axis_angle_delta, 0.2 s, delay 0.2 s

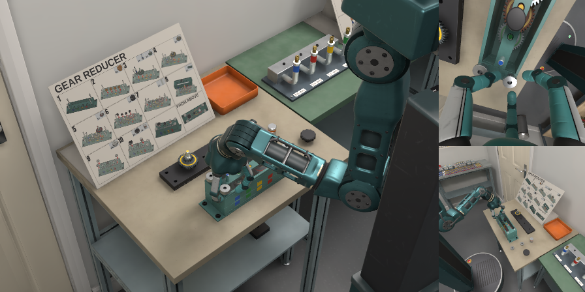R 349 140 99, 1 1 -100, -100 -1 -1, 44, tips 0 -31 152, 26 15 152, -26 15 153. Base. Camera -499 666 1243, 61 -36 -71, -53 -85 -1

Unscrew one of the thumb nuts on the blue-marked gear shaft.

position: -0.3 0.0 -0.1; rotation: -0.68 0.32 -0.66 0.5; gripper: 4.5; thumb: 0.0 0.0 0.0; index: 0.1 0.0 0.0; middle: 0.0 0.0 0.0
base: 0.0 0.0 0.0
